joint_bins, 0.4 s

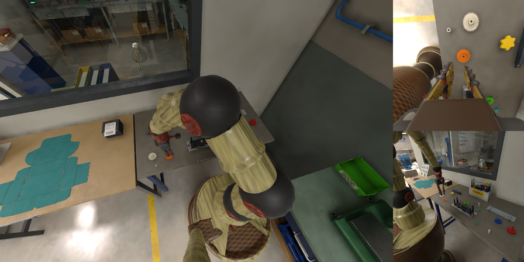R joints -31 2 37 106 -2 35 -55, 419 232 118, 0 -2 -100, 100 -4 0, 27. Torso joints 273. Base. Camera 42 173 891, 51 -17 -84, -31 -95 0

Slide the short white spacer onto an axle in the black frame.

95 151 130 108 128 124 161 53 128 128 128 128
